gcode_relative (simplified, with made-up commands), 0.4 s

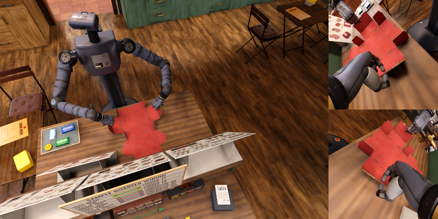R 495 -76 77, 3 -15 -99, -13 98 -15, 6, tips 20 26 110, 20 49 107, 6 45 63, -10 44 59, -22 41 51. L 463 332 79, 0 16 -99, -3 99 16, 6, tips 19 -26 109, 20 -49 107, 6 -45 63, -11 -45 59, -22 -41 51. Base. Camera 1353 106 1382, -54 17 -82, 31 95 -1

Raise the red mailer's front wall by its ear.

T1 G91 G1 X-6.1 Y45.4 Z31.1 A1.9 B0.3 C-1.9 S49.8
T1 M100 (thumb) -2.2 -22.2 15.5
T1 M100 (index) -3.1 32.0 17.1
T1 M100 (middle) 0.0 -1.0 7.5
T1 M100 (ring) 0.1 -2.5 4.4
T1 M100 (little) -0.2 -2.1 5.0
T2 G91 G1 X-27.6 Y-27.0 Z25.5 A-4.0 B-1.6 C1.9 S10.2
T2 M100 (thumb) -1.0 -4.9 -1.6
T2 M100 (index) -0.6 -6.2 0.4
T2 M100 (middle) 0.0 1.6 6.0
T2 M100 (ring) 1.1 3.7 4.8
T2 M100 (little) 0.2 1.7 4.4
